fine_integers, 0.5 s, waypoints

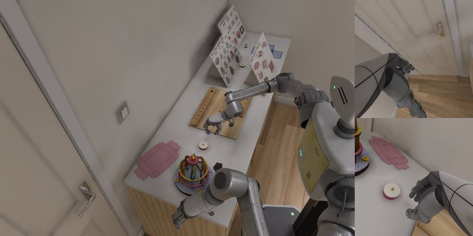R 491 -417 72, 8 7 -99, 98 -21 6, 27, tips 15 29 134, 25 73 135, 7 73 136, -11 43 71. L 569 248 415, 0 0 -100, -96 -29 0, 104, tips 9 10 133, 25 -112 135, 6 -113 135, -11 -113 131. Base. Camera 531 625 1310, 11 -68 -73, -99 -8 -7
49114,-41725,7156,-24311,-19766,-1651,2746,1503,2903,13407,2532,7284,13505,656,7253,13553,-1067,4329,7092,56880,24848,41479,25231,-18646,14,10370,876,994,13308,2488,-11241,13486,649,-11262,13530,-1132,-11321,13130,0,0,0

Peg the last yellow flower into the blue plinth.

36735,-55882,6744,-25586,-18781,-1004,2671,1495,2963,13414,2530,7291,13503,668,7225,13489,-1071,4400,7056,56881,24833,41445,25253,-18654,8,10370,876,994,13308,2488,-11241,13486,649,-11262,13530,-1132,-11321,13130,-3,-5,-1
